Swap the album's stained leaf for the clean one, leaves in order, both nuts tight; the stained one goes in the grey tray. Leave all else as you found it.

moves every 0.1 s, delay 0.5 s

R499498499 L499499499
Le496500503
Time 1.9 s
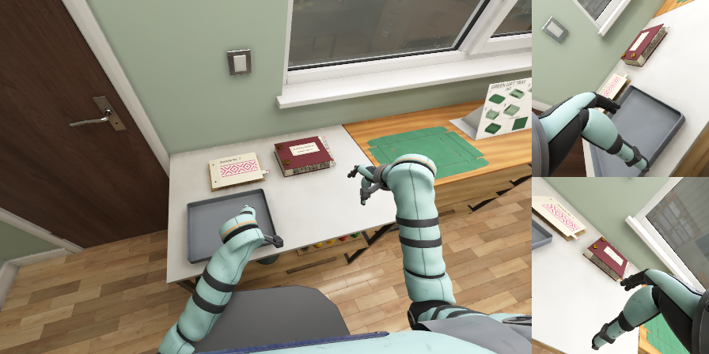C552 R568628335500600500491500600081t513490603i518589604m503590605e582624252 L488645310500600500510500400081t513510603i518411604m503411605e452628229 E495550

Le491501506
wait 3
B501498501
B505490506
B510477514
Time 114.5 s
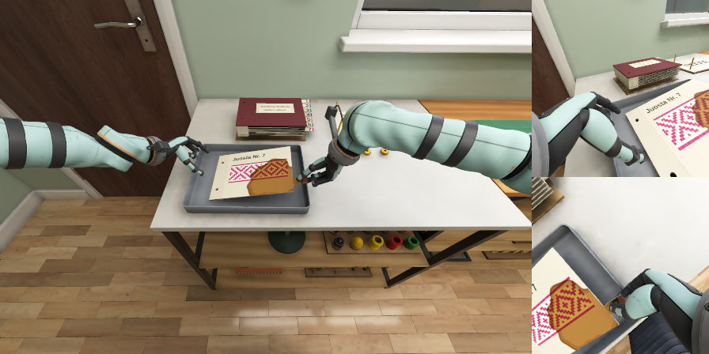C550 R522601327417556499556582507000t513535604i514546605m505538554e602550279 L457601345564577500500501400048t513502604i513419605m505463562e394527270 E498531

hold
hold
hold
R500498499
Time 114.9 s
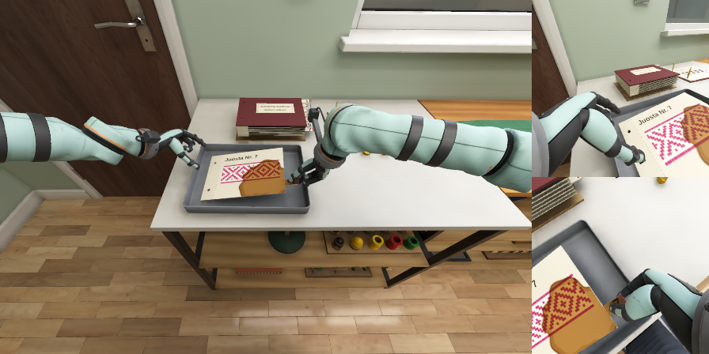C550 R517603327424565499563575520000t513534604i514546605m505538554e597549283 L456596344567575500500500400048t513502604i513419605m505463562e394524268 E498531

R500499499502498500500t499503500i500496499 L499498499500500499500
R500501498507494498500t500501500i500499500 L497496500500500496500
R499503498512490496500t500499500i500501500 L496494500500500494500
R498504497516487496500t499499499i500501499 L494493500500500494500
R499505496517484496500t499498499i500501499 L494493501500501494500
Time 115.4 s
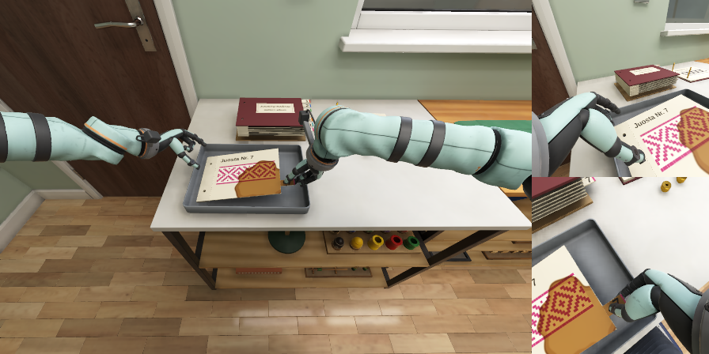C550 R515603327426568499565571525000t514533604i514547605m505538554e595549284 L456596345567575500500500400048t513502604i513419605m505463562e394524268 E498531

R500505496517482495500t498498500i500501500 L495493501500501494500
R500505495517482495500t498492500i500506500m500500502 L496493500499500494500
R500505495517482495500t497485500i500512499m500501503 L495493500499500494500
R500506495516481495500t498486500i500513499m500499505 L495493501500500494500
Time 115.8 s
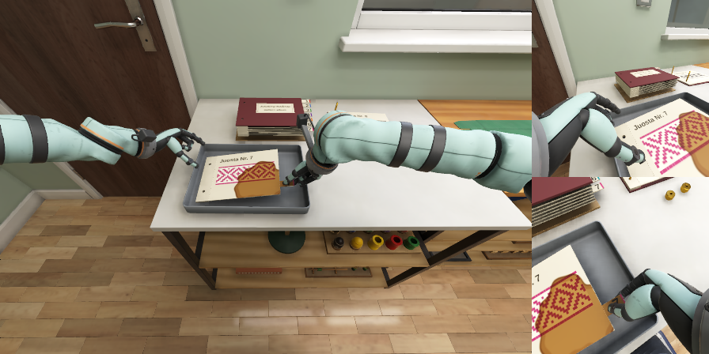C550 R514605327428570500564567538000t515532604i513549606m505538554e596550283 L455595345570571500500500400048t513502604i513419605m505463562e392526267 E498531

R500506497515482495500t499491500i500507500m500500503 L495494501500500494500
R501505499514484494500t500497500m500499504 L495493501500500494500
R501503502511485494500m500499504 L495494500500500494500
R501502504508488496500 L496494500500500495500
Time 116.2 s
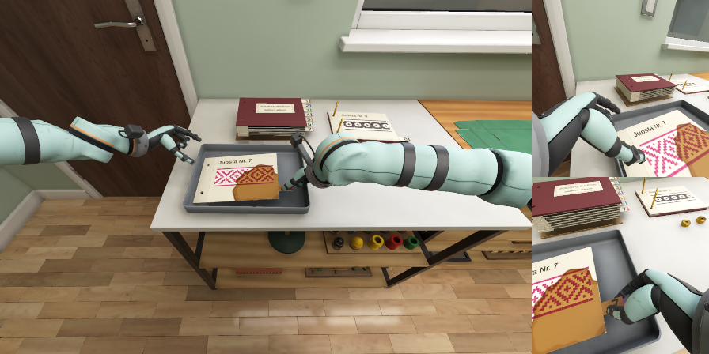C550 R514608326433574500554548569004t514528604i513553606m505538554e599554281 L453592346576564499499500400048t513502604i513419605m505463562e390528266 E498531

R501499505506493499500 L498496500500500497500
R500490505503497500500
R500470503500500500500
R499453501499502498500
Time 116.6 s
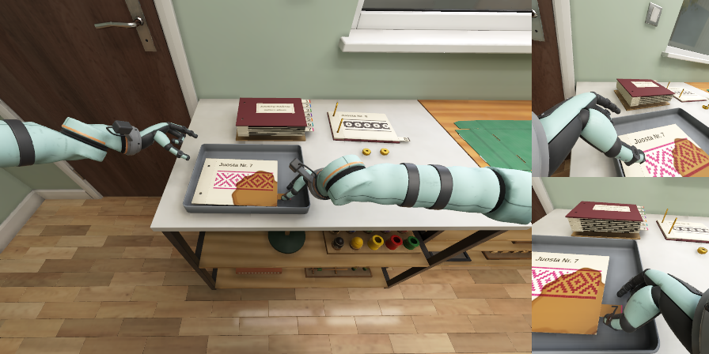C550 R514611325440580501535526590022t513516604i513563605m505538559e602559279 L451590346582557499499499400048t513502604i513419605m505463562e387531265 E498531

R498447499500500491500
R498455498501498488500e488464508
R499476499 Le499507501
hold
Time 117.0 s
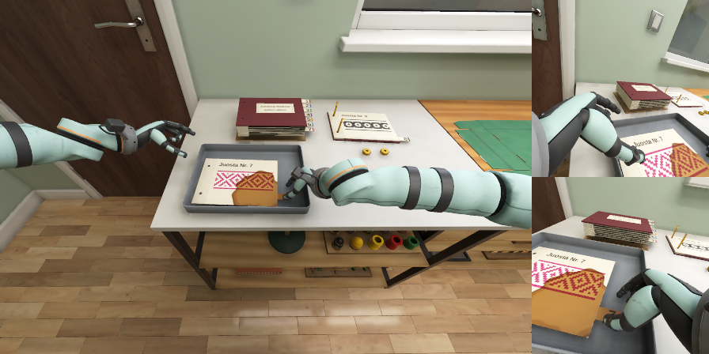C550 R515610327443582500524516596021t513516604i513563605m505536562e603559278 L450589347585553499499499400048t513502604i513419605m505463562e386532264 E498531

hold
R501498499 L501497499
hold
hold
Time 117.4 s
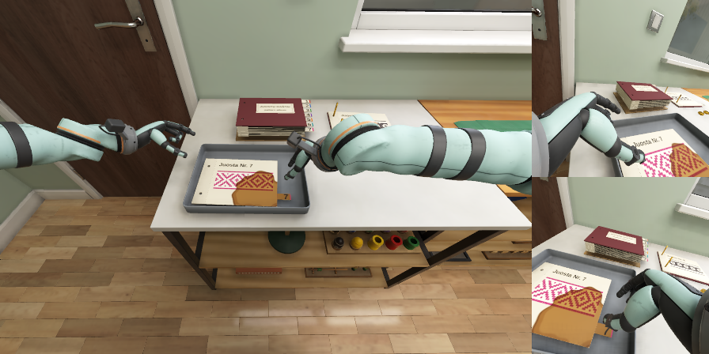C550 R514590328452588501525513596021t513516604i513563605m505536562e601544281 L450589347585553499499499400048t513502604i513419605m505463562e387533264 E498531

hold
L501498498
hold
R501498498
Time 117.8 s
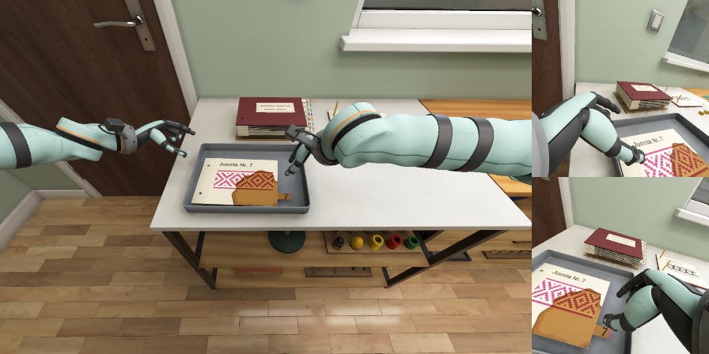C550 R514589328453588501525513596021t513516604i513563605m505536562e600543280 L450588347585553499499499400048t513502604i513419605m505463562e386533263 E498531

L500498499
hold
B504497500
B512492499
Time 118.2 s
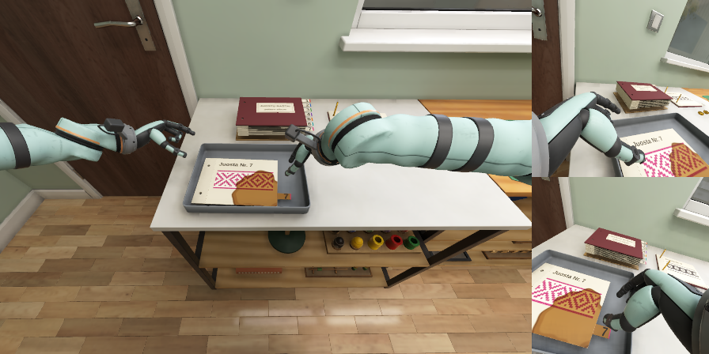C550 R514589328453588501525513596021t513516604i513563605m505536562e600543281 L450588346585553499499499400048t513502604i513419605m505463562e386533263 E498531

B522485499
B531478498
B539473497
B546469497
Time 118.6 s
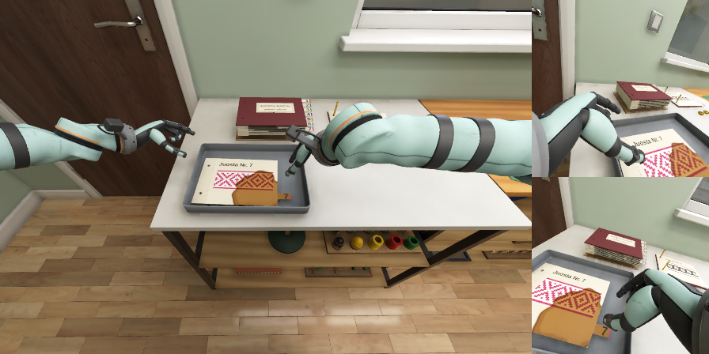C550 R515588327453588501525513596021t513516604i513563605m505536562e600543281 L450588346585553499499499400048t513502604i513419605m505463562e386533263 E498531

R500498499 B550466497
B551465497
B551465497
B549466497
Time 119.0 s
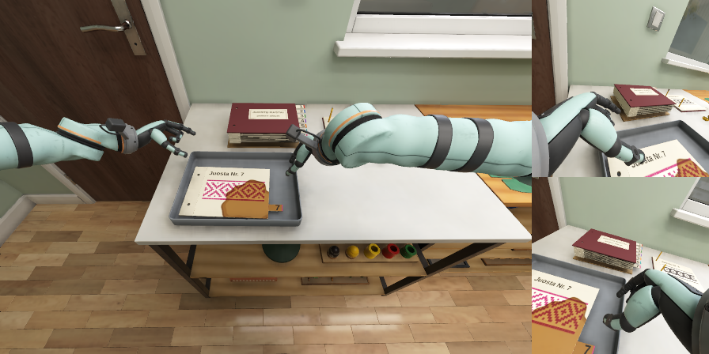C550 R515589328453588501525513596021t513516604i513563605m505536562e600543279 L450589347585553499499499400048t513502604i513419605m505463562e385534262 E498531

B545468497
B539473498
B532478498
B523484498
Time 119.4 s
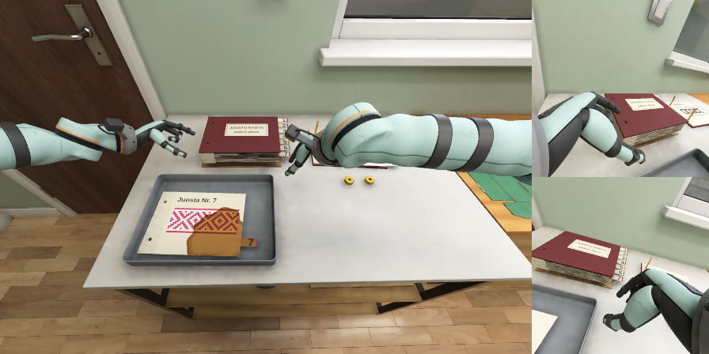C550 R514589328453588500525513596021t513516604i513563605m505536562e598543278 L450588346585553499499499400048t513502604i513419605m505463562e384533260 E498531

B513491499
hold
hold
hold
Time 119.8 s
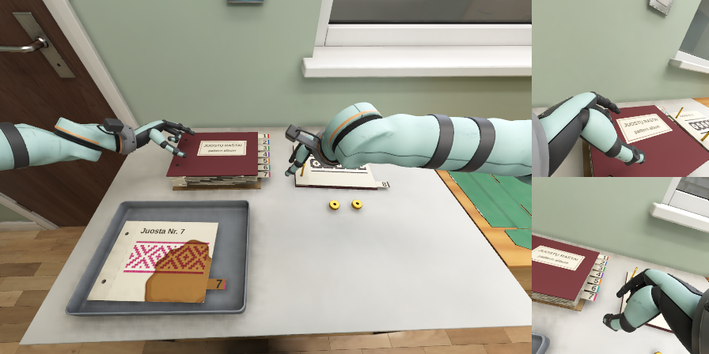C550 R514589327452588500525513596021t513516604i513563605m505536562e598542278 L450588346585553499499499400048t513502604i513419605m505463562e383533260 E498531

hold
hold
hold
hold
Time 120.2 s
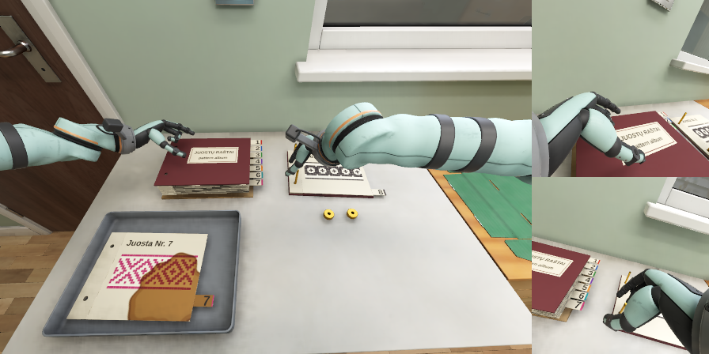C550 R514588327453588501525513596021t513516604i513563605m505536562e600542280 L450588346585553499499499400048t513502604i513419605m505463562e385533262 E498531

hold
R499499504501497494500 L490499500500500499500
R498501511501493487500 L480500502500499498500
R497502513501492485500 L477501503500499497500
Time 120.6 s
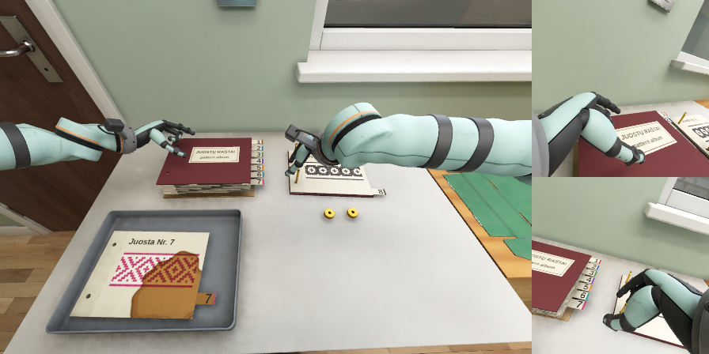C550 R514589327453588500525513596021t513516604i513563605m505536562e600543280 L450588346585553499499499400048t513502604i513419605m505463562e385533263 E498531

R497501512502492486500 L477500503501499497500
R497501512502492486500 L477500502501499498500
R498501512502492485500 L478500502500499498500
R498501512502492485500 L478500502500498497500
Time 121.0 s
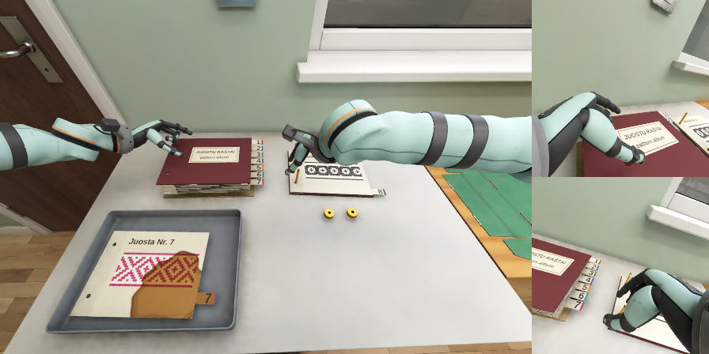C550 R514589329459591500522511597021t513516604i513563605m505536562e599542282 L447588347585552499499499400048t513502604i513419605m505463562e385534263 E498531

R498502512502493486500 L478500503501498497500
R498503511502493486500 L478500503500499498500
R498505510502492486500 L480499502500499498500
R499511508502495490500 L488499500
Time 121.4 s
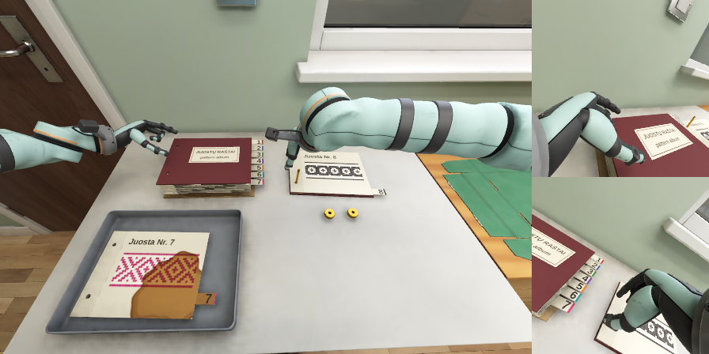C550 R514591335480598498512505599021t513516604i513563605m505536562e591541286 L436589348587549500501500400048t513502604i513419605m505463562e383536261 E498531

R500519505501497495500
R502525502 L501498499
R502529500
R502530500
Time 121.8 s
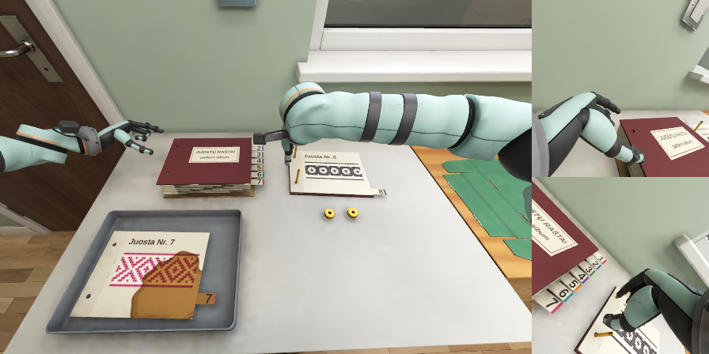C550 R513593341503600499500501600021t513516604i513563605m505536562e583540289 L426590350589545502503500400048t513502604i513419605m505463562e382539260 E498531

R502528500
R504517499
R508504499
R509498499
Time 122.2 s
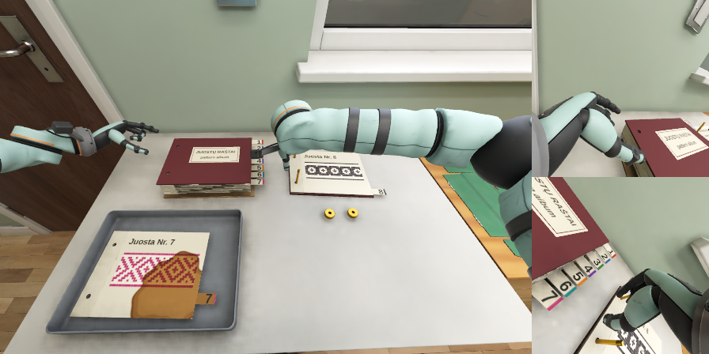C550 R513602343511599500496500600021t513516604i513563605m505536562e579544291 L424590350590544503503500400048t513502604i513419605m505463562e382540260 E498531

R509498499
R509498499
R508498500
R501492499
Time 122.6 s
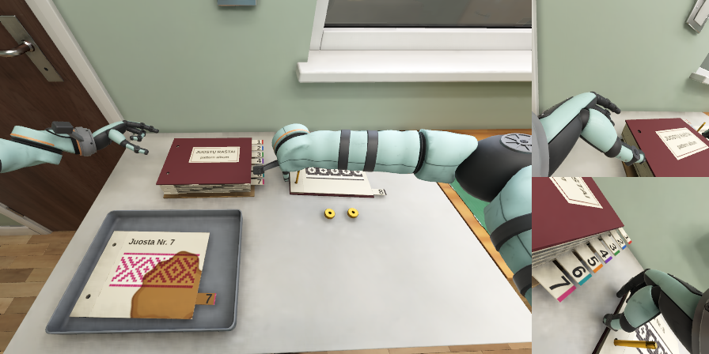C550 R515613344511599500496500600021t513516604i513563605m505536562e578551291 L424590350590544503503500400048t513502604i513419605m505463562e382540260 E498531

R494484497500501500500t498500501e493490503
R491472495501506503500e492483503
R490462493501511506500
R491457492500513506500
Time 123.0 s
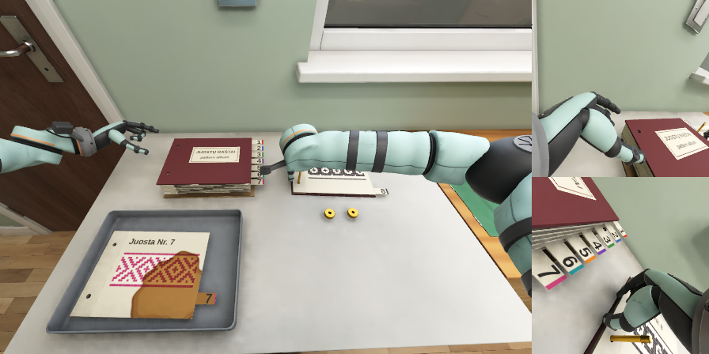C550 R518612344510599500496500600021t514516604i513563605m505536562e582551290 L424590350590544503503500400048t513502604i513419605m505463562e382540260 E498531

R493459492500512506500
R496474494500508504500t500500499
hold
hold
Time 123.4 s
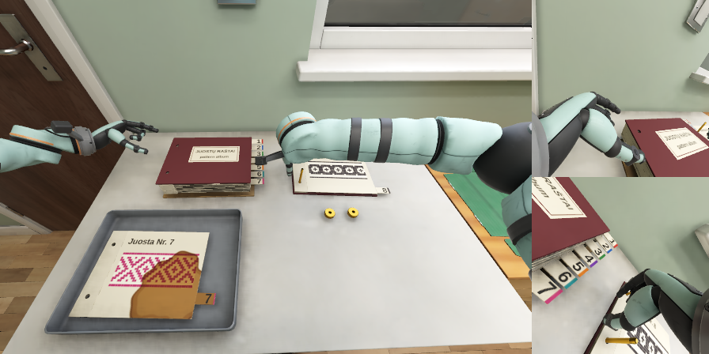C550 R515603342507600501503499600021t512515605i513563605m505536562e581546290 L424590350590544503503500400048t513502604i513419605m505463562e382539259 E498531

hold
hold
R501498499
L502498499
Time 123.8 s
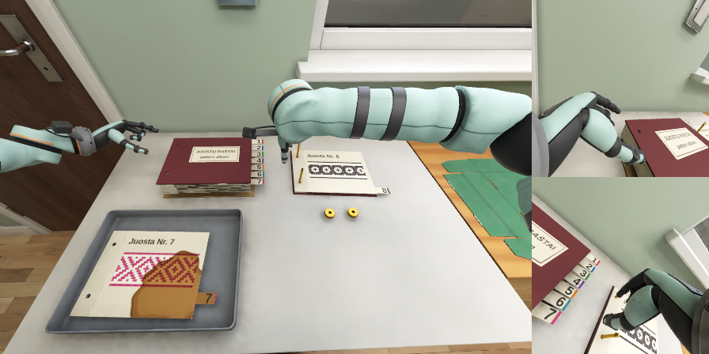C550 R512590340500600500517500598021t512516605i513563605m505536562e579537290 L424590350590544503503500400048t513502604i513419605m505463562e382539260 E498531

hold
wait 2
R499498497496505503500t500505500i499495500 L502504498500500498500
R497497495492511506500t500510500i500490500 L503510498500500497500
R496497495491512507500t500503500i500497500 L503513498500500497500
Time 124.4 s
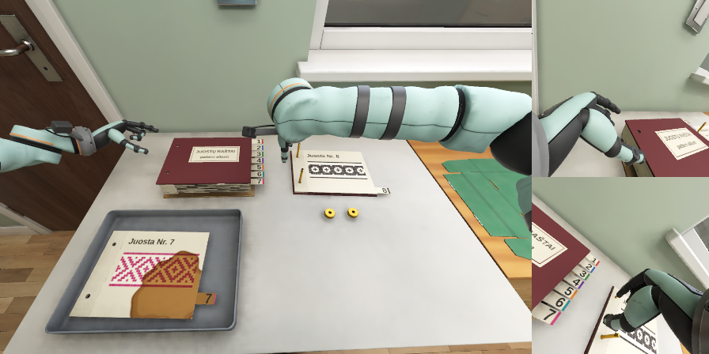C550 R512590340500600500517500598021t512516604i513563605m505536562e578537290 L424590350590544503503500400048t513502604i513419605m505463562e382539260 E498531

R496497495490512507500i500499500 L503512497500500497500
R497497495490513507500t500503500i500496500 L503512497500500497500
R498497495491513506500t500503500i500495500 L504511497500500497500
R497498495491512506500 L504512496500500497500
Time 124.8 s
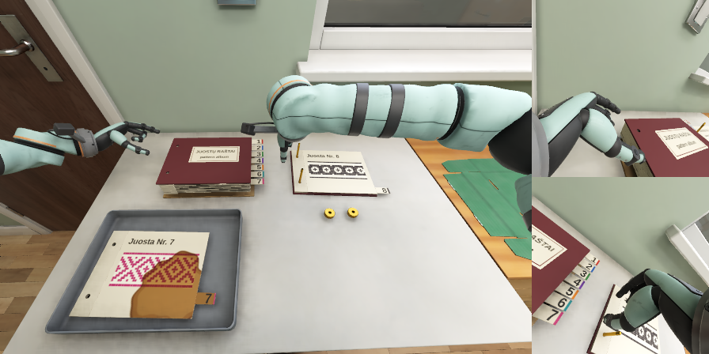C550 R511590340497600496523505597018t512517604i513561605m505536562e578537290 L424592350591542503503500400048t513502604i513419605m505463562e382540260 E498531

R497498495490512507500t501500500 L503513497501500497500
R497497494490512507500t501504499i501495499m500500499 L503512497501500497500
R497497494491512507500t500501500i499500500m499500500 L504511497500500497500
R498497495491512507500t500501500i500498500 L504509497500500497500
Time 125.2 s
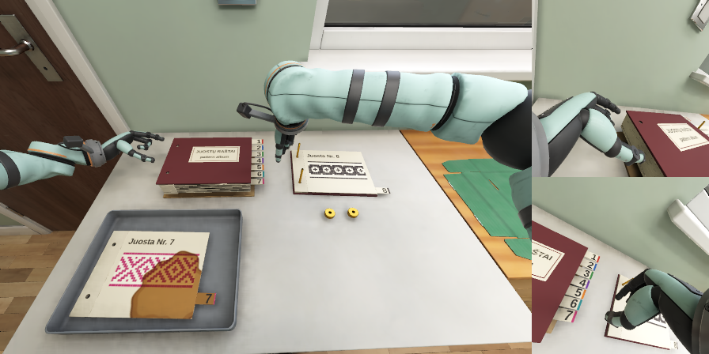C550 R509589337484597483540522589012t512522604i513556605m505536562e575535291 L426598350593538503503500400048t513502604i513419605m505463562e382546261 E498531

R497498495490512507500t500504499i500496499m500500499 L504508497500500497500
R497498494490513506500t500499500i500501500m501500500 L505507498
R497498494490513506500t500501500 L505506499
R497499494491512507500m500500501 L505504499
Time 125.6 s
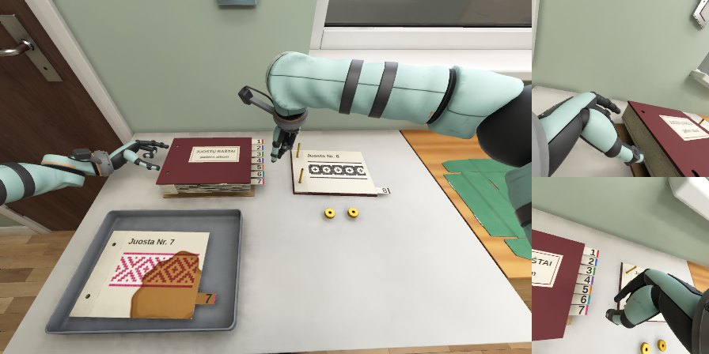C550 R507589335471592473552539576006t513525604i513551605m505537562e573534291 L427604349594533503503500400048t513502604i513419605m505463562e383551262 E498531

R498503494491512507500t500500501 L505503499
R499511495493513506500i500501500 L505503499
R499520497495515504500 L504503499
R499528498497515503500 L503501498
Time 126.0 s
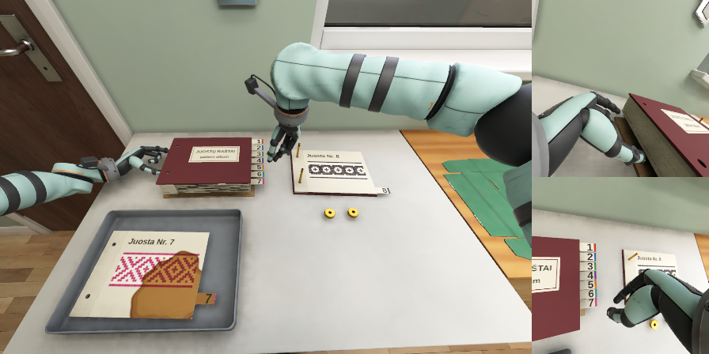C550 R505588333456583467561555557004t513526604i513550605m505536562e572534291 L428608348595530503503500400048t513502604i513419605m505463562e384556263 E498531

R499533498499515504500
R499530499499512505500
R500523499498507505500
R500513499499503503500
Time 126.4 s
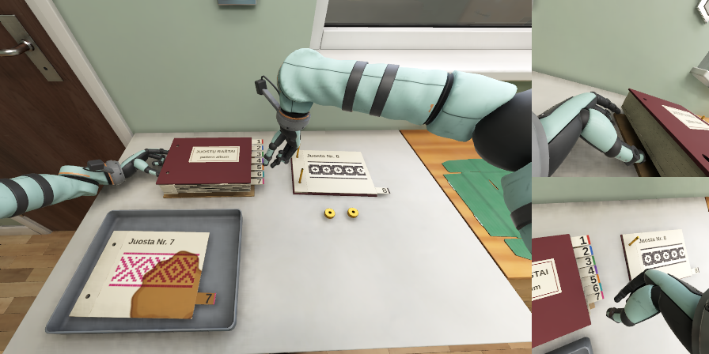C550 R503592331441574468565567537006t513526605i513552605m505537563e573536291 L430611348595530503503500400048t513502604i513419605m505463562e385557263 E498531

hold
hold
hold
L501498499
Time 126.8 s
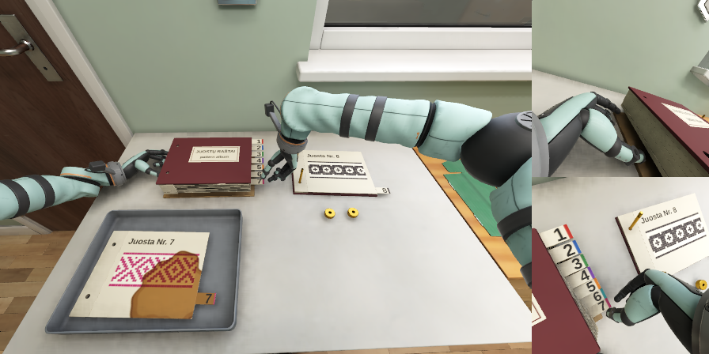C550 R502606331432569478566572521006t513526605i513552605m505537563e575544291 L430611348595530503503500400048t513502604i513419605m505463562e385558263 E498531

hold
R502498499 L501498500
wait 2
R501499499
hold
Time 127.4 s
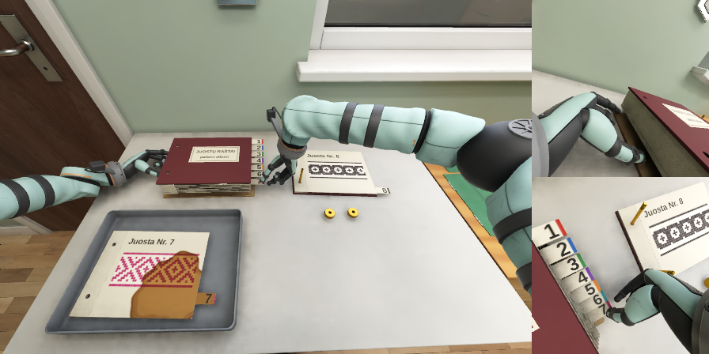C550 R501608331430568479565573520006t513526605i513552605m505537563e576547291 L430611348595530503503500400048t513502604i513419605m505463562e385558263 E498531

R500499499500501501500 L502499498
R497499499499501505500 L505500498
R494500498497501509500 L509501498500500499500
R493501498497500510500 L511500499
R493500499498500509500 L510499499
R495498499498500507500 L508498499
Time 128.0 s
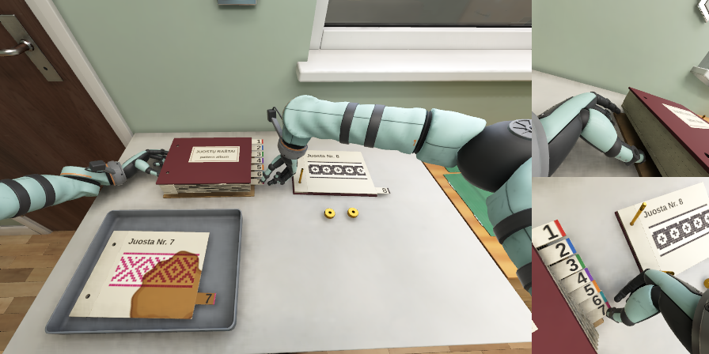C550 R502608331430568479565573520006t513526605i513552605m505537563e576547291 L430611348595530503503500400048t513502604i513419605m505463562e385558264 E498531

R497497499499500505500 L506498498
R499496499499500505500 L504496498
R500494499499500504500 L503494499
R501492499499500503500 L502491499
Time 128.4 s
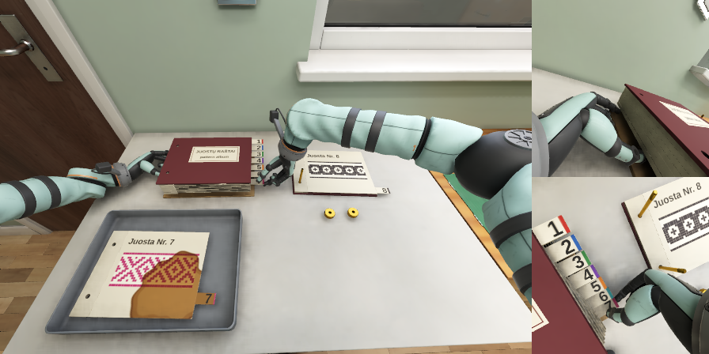C550 R498608331422558477556581516006t513526605i513552605m505537563e577550291 L434612348596529503503500400048t513502604i513419605m505463562e385559264 E498531

R501490498499500503500 L501490499
R501491498 L501492498t502500500
Ri500496500 L501495498
Lt503500500i502500500
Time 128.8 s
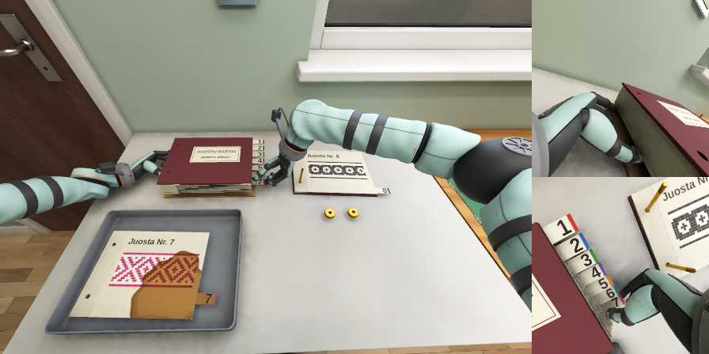C550 R497607331418551476549586515006t513526605i513553605m505537563e579553291 L436612348596529503503500400048t512502604i512419605m505463562e385559264 E498531

Ri500495499
hold
R501492498i501494499 L501491499
R502480498500500501500i501495499 L501481498500500499500t503500501i501500501
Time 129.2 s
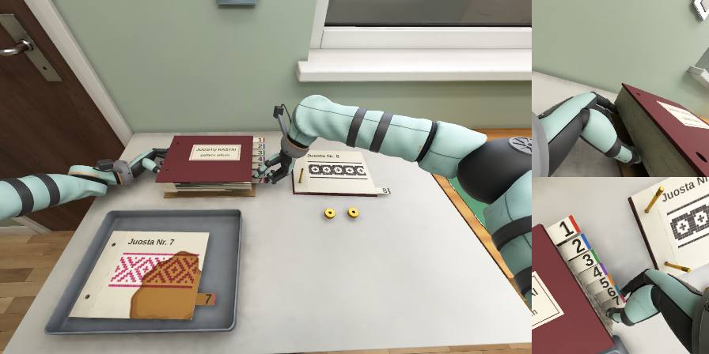C550 R497605331416548475546588514008t513526605i513555606m505537563e580552290 L436609348596529503503500400048t511502604i512419605m505463562e385557263 E498531

R503473498500500502500 L502475498
R504473499500500502500i501495499 L504473498500500499500
R508476499 L509477499500500499500
R515480499499501501500 L515481500501500499500t501495501i501505501m500500499
R523486500i500495499 L524485500t500493501i500507501m500500497e507495508
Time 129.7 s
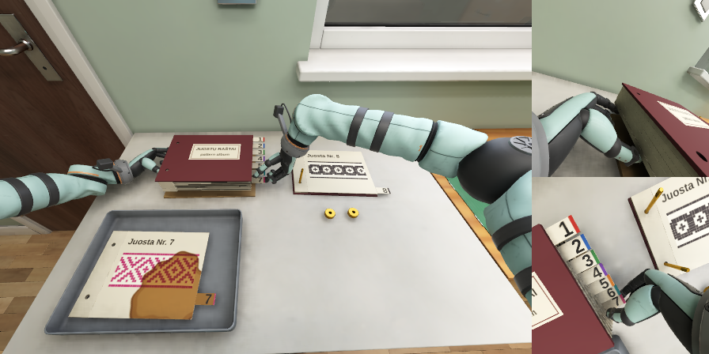C550 R497604331416548475546588513007t513526605i513554606m505537563e580552290 L436608348596529503503500400048t512502604i513419605m505463562e384556263 E498531

R531491499500501501500i500496498 L532490501500501500500e510498511
R537494499 L538494501500501501500t501495500m500500497e512504514
R540498499500501500500 L541497501m500500497
R541498500500502500500 L542497501500501501500
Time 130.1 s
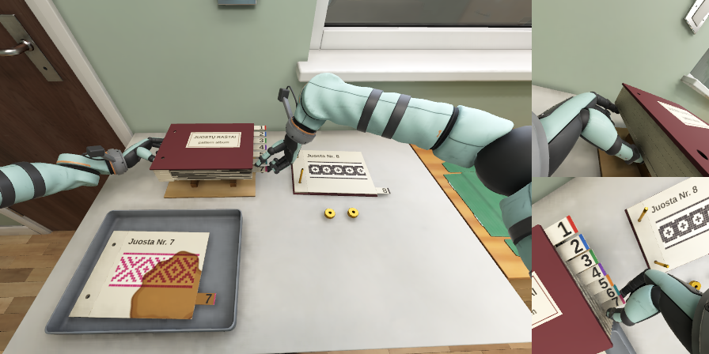C550 R498593331415546475544589513007t513526605i513553606m505537563e582547289 L438599348596528503503499400049t513502605i512419606m505463562e383551262 E498531

R542498499 L542498501500501502500i501503500m500500497
R542498499500501500500 L542497501t501498500
R542499499500501500500 L542498500501500501500t501500500i501502500m500500498
R541498500500501500500i500497500 L542498501501501501500t501501500i501499500
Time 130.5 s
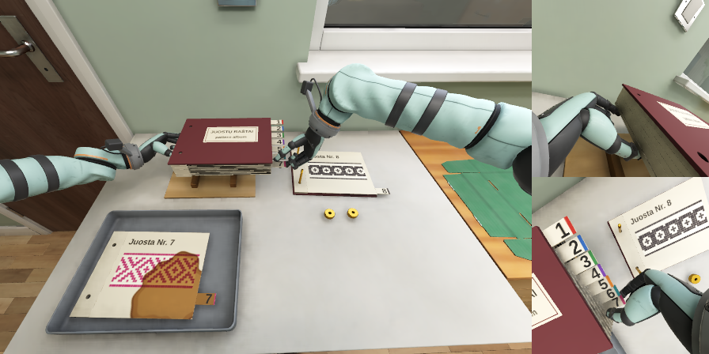C550 R511589332414545476544589512006t513526605i513552605m505537563e592545285 L450595349596527502502499400041t511497606i511424606m505463559e385550265 E498531

R541498500500502500500 L542498501500501501500t501502500i501498500m500500501
R541499499 L541497501500500501500t501503500i501497500m500500502
R540499499500501499500 L541497501501500501500m500500503
R540498500500502499500 L541498501501501501500t502503500i501498500
